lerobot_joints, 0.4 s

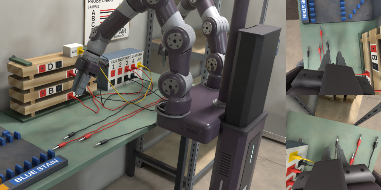R joints 18 23 9 109 -34 29 77, 448 -378 120, 14 -34 -93, -91 -41 1, 24. L joints 14 1 21 114 -39 37 92, 387 355 172, 11 42 -90, 97 -26 0, 24. Torso joints 609. Base. Camera -514 1204 651, 53 -76 -37, -80 -60 7
{"right_j1.pos": 17.8, "right_j2.pos": 22.7, "right_j3.pos": 8.8, "right_j4.pos": 109.1, "right_j5.pos": -34.2, "right_j6.pos": 29.3, "right_j7.pos": 76.6, "right_grip.pos": 25, "left_j1.pos": 13.5, "left_j2.pos": 1.3, "left_j3.pos": 21.1, "left_j4.pos": 113.7, "left_j5.pos": -39.2, "left_j6.pos": 37.4, "left_j7.pos": 91.8, "left_grip.pos": 25, "t1.pos": 608.8, "forward.pos": 0.0, "left.pos": 0.0, "turn_left.pos": 0.0}

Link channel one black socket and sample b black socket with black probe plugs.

{"right_j1.pos": 17.5, "right_j2.pos": 28.3, "right_j3.pos": 8.6, "right_j4.pos": 107.5, "right_j5.pos": -39.4, "right_j6.pos": 31.9, "right_j7.pos": 96.1, "right_grip.pos": 25, "left_j1.pos": 19.7, "left_j2.pos": 10.5, "left_j3.pos": 24.9, "left_j4.pos": 110.8, "left_j5.pos": -41.5, "left_j6.pos": 33.6, "left_j7.pos": 106.7, "left_grip.pos": 25, "t1.pos": 608.9, "forward.pos": 0.2, "left.pos": 0.0, "turn_left.pos": 0.0}
